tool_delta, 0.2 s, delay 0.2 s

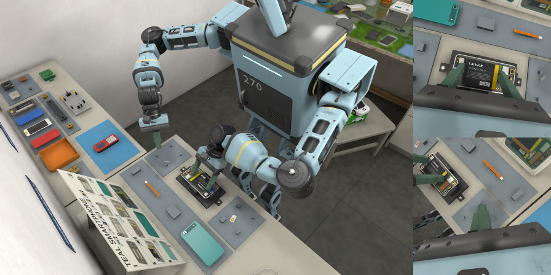R -229 887 745, 10 86 -50, -98 -1 -21, 0. L -59 941 613, -42 82 -38, -67 0 74, 76. Base. Camera 1845, -3 75 66, 100 4 0

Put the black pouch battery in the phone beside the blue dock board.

R500500500500500500501 L496499505500500501497 B500500500
